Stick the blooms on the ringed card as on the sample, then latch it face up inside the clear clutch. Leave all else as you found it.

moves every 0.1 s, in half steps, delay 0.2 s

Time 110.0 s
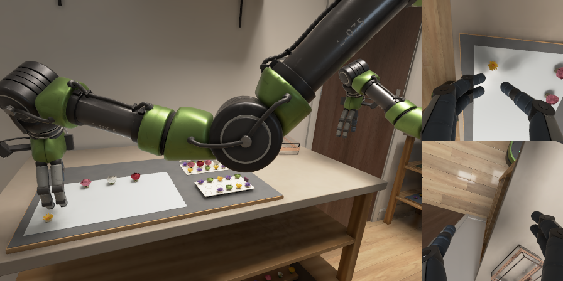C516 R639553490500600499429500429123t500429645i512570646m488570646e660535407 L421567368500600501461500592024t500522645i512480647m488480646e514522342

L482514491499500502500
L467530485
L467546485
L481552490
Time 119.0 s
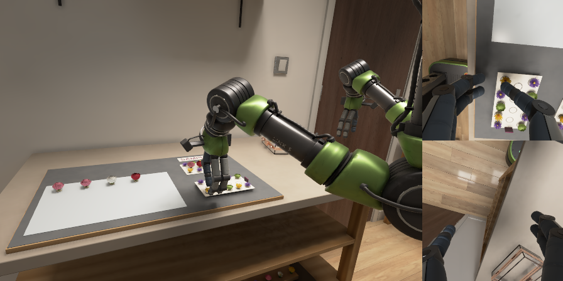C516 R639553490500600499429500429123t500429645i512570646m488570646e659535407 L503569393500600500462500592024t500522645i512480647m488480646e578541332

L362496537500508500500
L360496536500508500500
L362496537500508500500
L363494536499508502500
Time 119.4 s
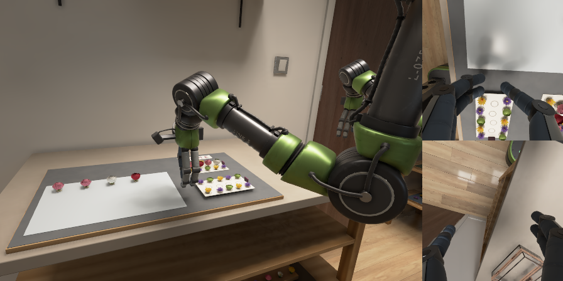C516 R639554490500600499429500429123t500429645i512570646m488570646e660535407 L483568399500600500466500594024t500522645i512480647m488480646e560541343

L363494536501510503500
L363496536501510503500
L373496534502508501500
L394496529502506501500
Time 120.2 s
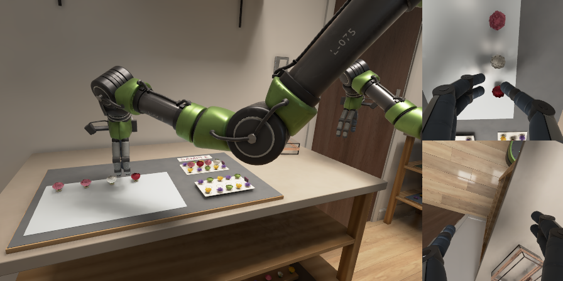C516 R639553490500600499429500429123t500429645i512570646m488570646e660535407 L440568411501600500474501597024t500522645i512480647m488480646e522525359

hold
hold
hold
hold
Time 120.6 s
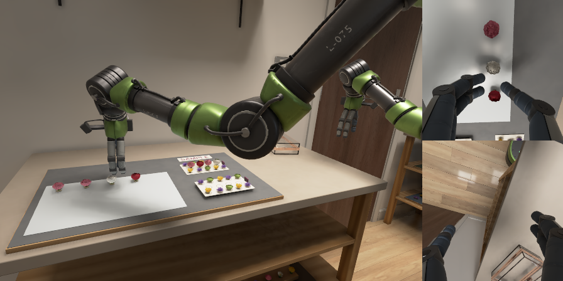C516 R639553490500600499429500429123t500429645i512570646m488570646e660535407 L438568412500600500475500597024t500522645i512480647m488480646e520524359

L503496499
L504496500
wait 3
L483506493t500501500i500499500m500498500
L465516488
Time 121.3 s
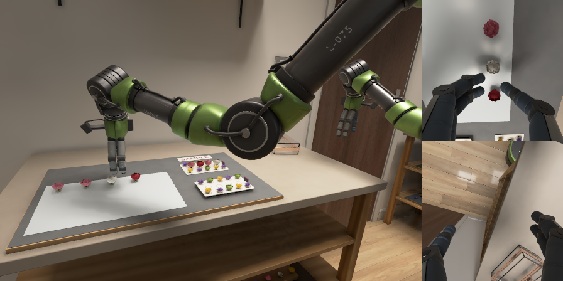C516 R639553490500600499429500429123t500429645i512570646m488570646e660535407 L438567412500600500475500597024t500522645i512480647m488480646e521524359

L465530488m500499500
L480540491
L495532497
L501516498
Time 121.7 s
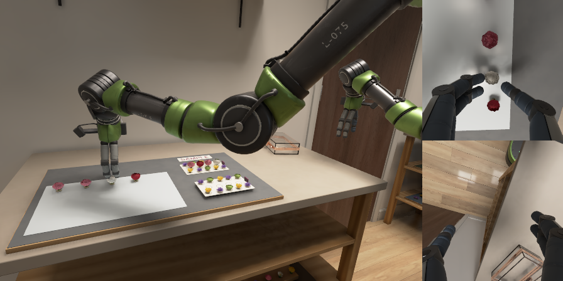C516 R639553490500600499429500429123t500429645i512570646m488570646e660535407 L433571411501600500475500597026t500522646i512479647m488479647e517521360

hold
hold
hold
hold
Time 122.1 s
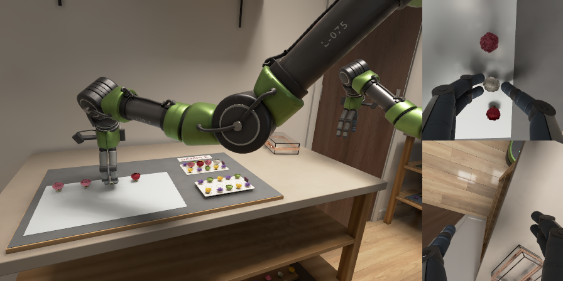C516 R639553490500600499429500429123t500429645i512570646m488570646e660535407 L433574411500600500475500597027t500522646i512479647m488479647e517521360

Lt500495500i500506500m500505500
L503498499
Lt500495500m500505500
Lt500500499i500501500m500505500
Lm500502500
Lt500496498i500505498m500502499
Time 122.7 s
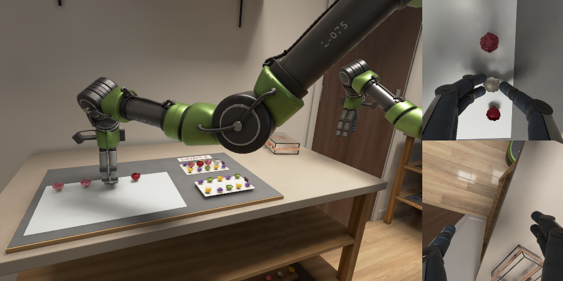C516 R639553490500600499429500429123t500429645i512570646m488570646e660535407 L433574411500600500475500597020t500519646i512482647m488483647e517521360

L503496499t500495499
L503492499
L507474499
L518446500i500503499
L544434503
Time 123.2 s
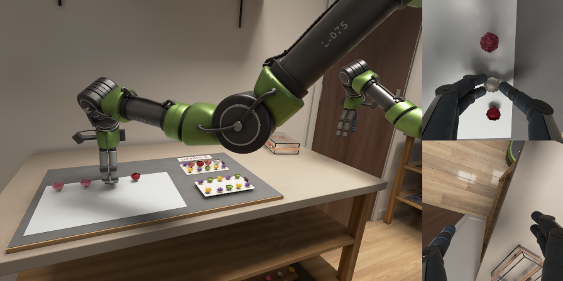C516 R639553490500600499429500429123t500429645i512570646m488570646e660535407 L433574411500600500475500597018t500519645i512483647m488483646e517521360

L578442503
L609466504
L630484506
L637494507
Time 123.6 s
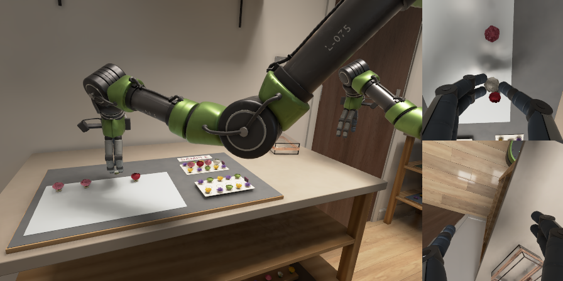C516 R639553490500600499429500429123t500429645i512570646m488570646e660535407 L439566411500600500475500597018t500518645i512483647m488483646e521524359

L639498506
L639500506
L641502507
L641500507
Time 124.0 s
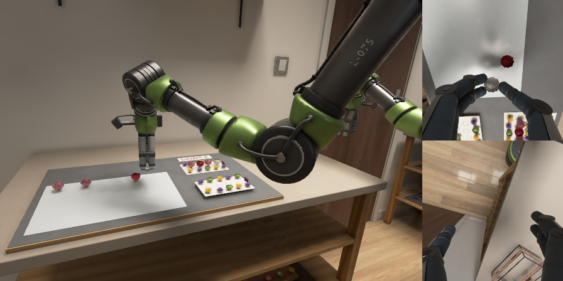C516 R639553490500600499429500429123t500429645i512570646m488570646e660535407 L461564412500600500475500597018t500518645i512483647m488483646e538533355

L641500507
L639500506
L639502506
L638502508
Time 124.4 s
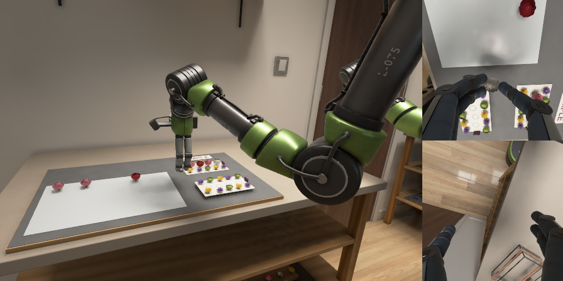C516 R639553490500600499429500429123t500429645i512570646m488570646e660535407 L484564413500600500475500597017t500518645i512483647m488483646e554539349

L638502508
L628500507
L609500504500502500500
L576500502
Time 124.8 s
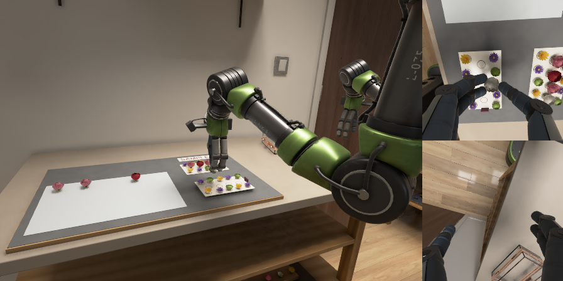C516 R639553490500600499429500429123t500429645i512570646m488570646e660535407 L508565415500600500475500597017t500518645i512483647m488483646e568541340

L543500500
L516498500501500498500
hold
hold
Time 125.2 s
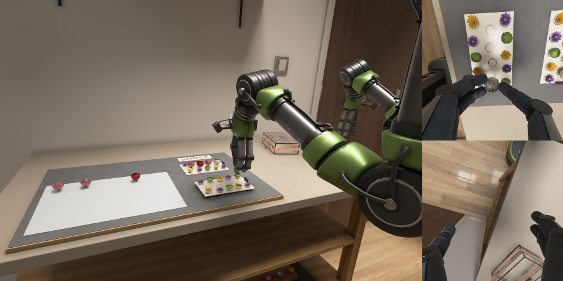C516 R639553490500600499429500429123t500429645i512570646m488570646e660535407 L522565415499600500475500597017t500518645i512483647m488483646e573541333

hold
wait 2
L499500497
hold
hold
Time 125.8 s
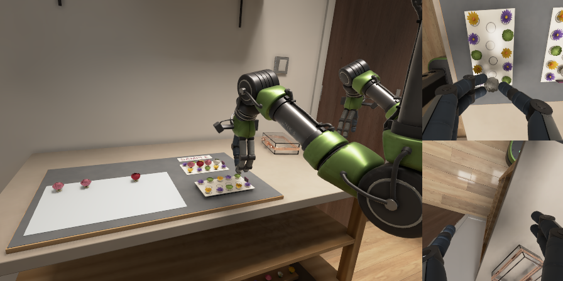C516 R639553490500600499429500429123t500429645i512570646m488570646e660535407 L523565415500600500475500597017t500518645i512483647m488483646e574541333

hold
L500514500
L502526501
L502536501500498500500
L503534499
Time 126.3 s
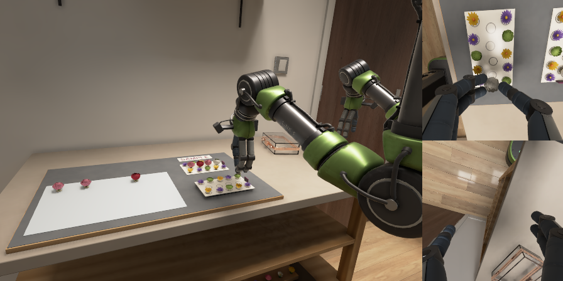C516 R639553490500600499429500429123t500429645i512570646m488570646e660535407 L523565415500600500475500597017t500518645i512483647m488483646e574541333

L501524498
L501512498
hold
hold
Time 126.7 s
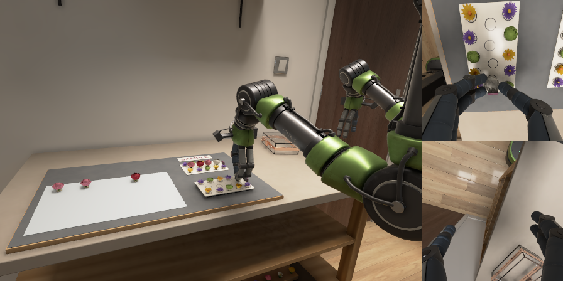C516 R639553490500600499429500429123t500429645i512570646m488570646e660535407 L523571416500600500475500597017t500518645i512483647m488483646e575541331

Lm500503499
hold
Lt500499500i500502500m500501500
Lt500499500i500500501m500499500
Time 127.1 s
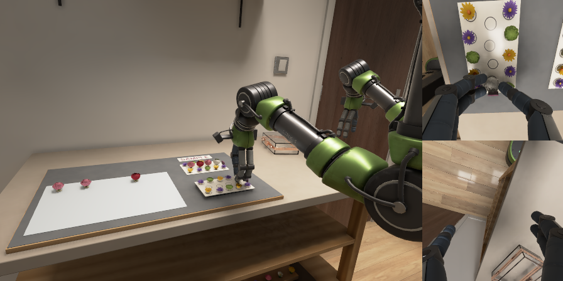C516 R639553490500600499429500429123t500429645i512570646m488570646e660535407 L523572416500600500474500597017t500518645i512483647m488484646e575541331

Lt500502500i500498500m500498500
Lt500503500i500497500m500497500
Lt500504500i500497499m500496500
Li500497500
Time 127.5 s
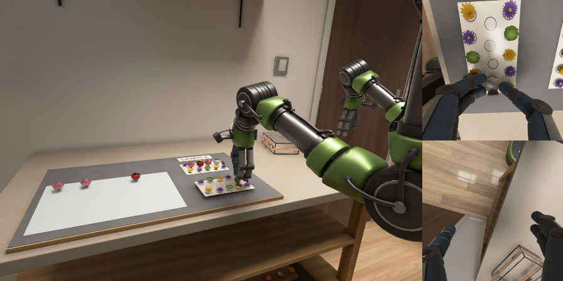C516 R639553490500600499429500429123t500429645i512570646m488570646e660535407 L523572416500600500475500597019t500518645i512482647m488483646e575541331

hold
hold
L501490498i500499500
L502474496
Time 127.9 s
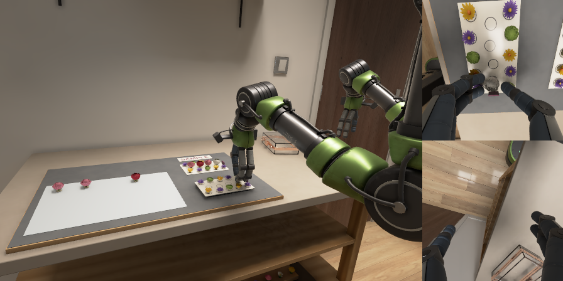C516 R639553490500600499429500429123t500429645i512570646m488570646e660535407 L523572415500600500475500597026t500522645i512479647m488479646e575541331

L505468482
L511476463m500499500
L513492455
L510502464
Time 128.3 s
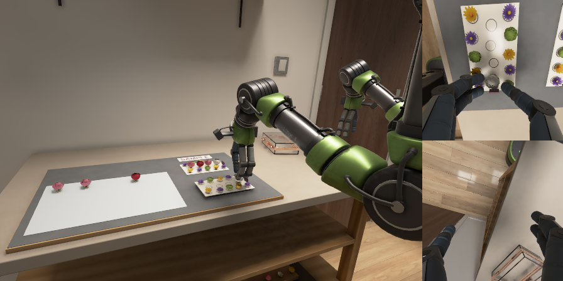C516 R639554490500600499429500429123t500429645i512570646m488570646e660535407 L523569415500600500475500597026t500522645i512478647m488479646e575541331

L505508482
L502510496
L500508500
L500504500
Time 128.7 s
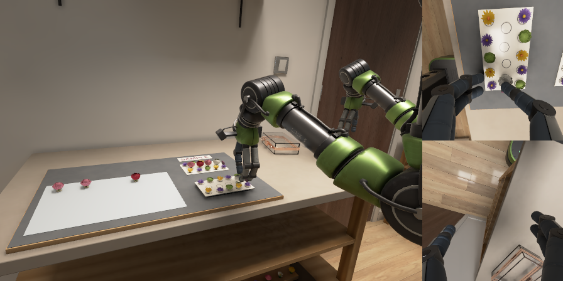C516 R639553489500600499429500429123t500429645i512570646m488570646e660535407 L525568409500600500474500597027t500522645i512478647m488478646e578540327

L501494498
L501480498t500501500
L476472498t500501500
L434478496500498500500
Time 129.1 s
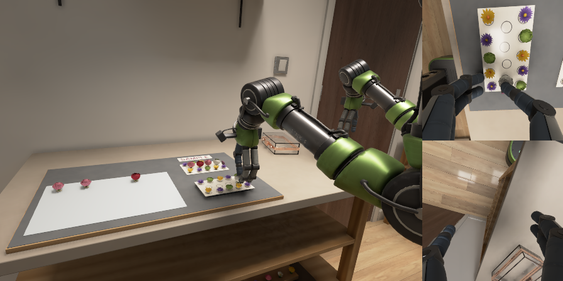C516 R639554490500600499429500429123t500429645i512570646m488570646e659535407 L524569409500600500475500597027t500522645i512478647m488478646e578540327

L392490494500496500500
L370500494
L361502494500494500500
L359502493
